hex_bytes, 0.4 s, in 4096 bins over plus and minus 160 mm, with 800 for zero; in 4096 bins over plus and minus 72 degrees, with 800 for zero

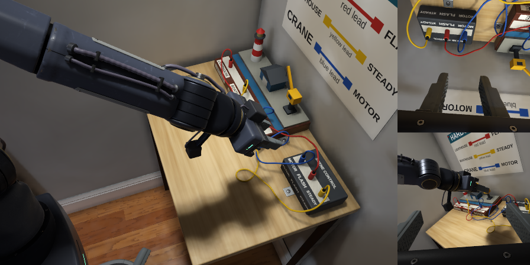R -23 409 73, 37 7 93, 87 34 -37, 110. L 132 525 368, 68 70 22, -31 0 95, 40. Camera 1545, -2 81 58, 100 2 0

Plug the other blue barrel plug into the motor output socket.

done
